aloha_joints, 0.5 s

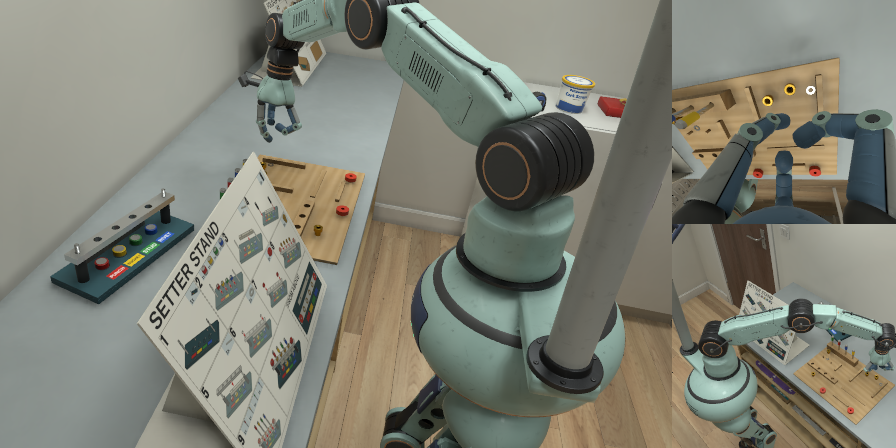R joints 45 65 48 12 66 81, 499 -459 107, 8 11 -99, -66 -74 -14, 10, tips 0 0 146, 16 10 109, -17 10 108. Torso joints 317. Base. Camera 172 728 688, 10 -83 -56, -98 -18 10
[0.786, 1.127, 0.838, 0.209, 1.152, 1.420, 0.07, 0.000, 0.000, 0.146, 0.016, 0.010, 0.109, -0.017, 0.010, 0.108, 0.317, 0.000, 0.000, 0.000]

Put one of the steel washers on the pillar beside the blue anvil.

[0.797, 1.154, 0.801, 0.203, 1.116, 1.729, 0.07, 0.000, 0.000, 0.146, 0.017, 0.009, 0.109, -0.016, 0.009, 0.109, 0.317, 0.000, 0.000, 0.000]
